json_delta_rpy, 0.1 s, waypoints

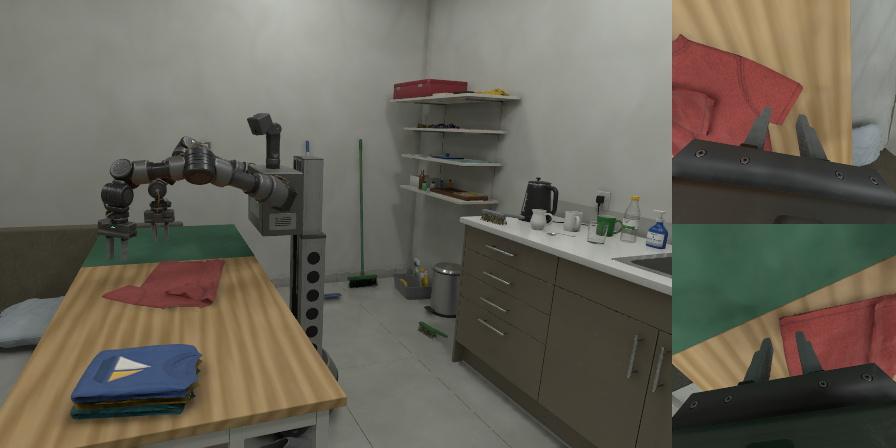R 529 45 108, -2 1 -100, -98 18 2, 33. L 661 395 142, 7 -3 -100, 87 -49 8, 36. Base. Camera 488 1990 592, -34 -91 -21, -94 34 4

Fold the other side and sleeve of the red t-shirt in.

{"right": {"position": {"x": 3.6, "y": 11.1, "z": -23.3}, "rotation": {"roll": -0.5, "pitch": -1.4, "yaw": 0.0}, "grip": 0.28}, "left": {"position": {"x": 15.8, "y": -11.5, "z": -24.5}, "rotation": {"roll": 1.8, "pitch": 3.3, "yaw": -6.8}, "grip": 0.30}, "base": {"forward": 0.1, "left": 0.0, "turn_left": 0.0}}
